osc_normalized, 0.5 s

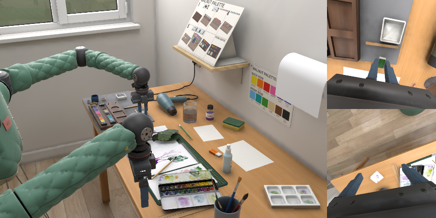R 608 -608 190, 0 0 -100, 0 100 0, 110. L 761 181 51, 0 0 -100, 100 6 0, 18. Base. Camera 483 -1450 857, 21 88 -43, 97 -24 -2

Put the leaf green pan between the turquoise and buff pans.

[-0.001, 0.002, 0.002, 0.000, 0.000, 0.000, -1.00, -0.581, 0.262, 0.125, 0.004, 0.005, 0.084, 1.00, 0.000, 0.000, 0.000]
